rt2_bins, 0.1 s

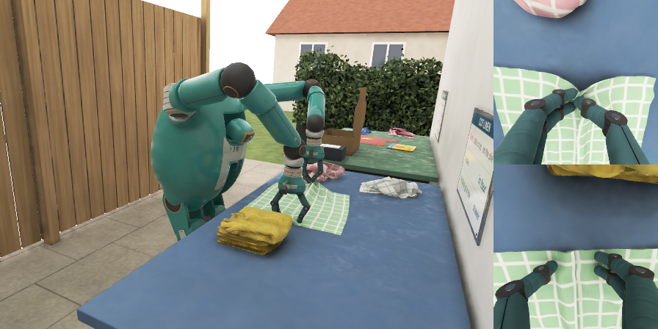R 433 -165 837, 0 0 -100, -100 -6 0, 54, tips 0 -36 145, 12 35 146, -12 35 147. L 406 167 878, 1 1 -100, 100 4 2, 0, tips 0 5 146, 12 -5 146, -12 -7 147. Base. Camera 761 -1164 1290, -43 87 -26, 89 45 4

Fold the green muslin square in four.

0 128 128 128 128 128 128 164 128 129 128 128 127 128 128 127 128 128 128 128 128 128 128 255 128 128 128 128 128 128 128 128 128 128 128 128
